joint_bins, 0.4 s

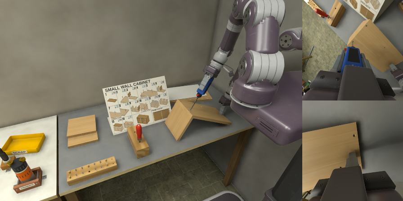R joints -1 92 18 58 50 19 -46, 448 -131 840, 0 25 -97, -2 -97 -25, 0. L joints -29 34 41 77 -33 46 84, 413 93 1117, -1 46 -89, 47 -78 -41, 46. Torso joints 981. Base. Camera -307 698 1659, 76 -31 -57, -39 -92 -2

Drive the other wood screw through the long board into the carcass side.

128 128 128 128 128 128 128 0 128 128 128 128 128 128 128 99 128 128 128 128
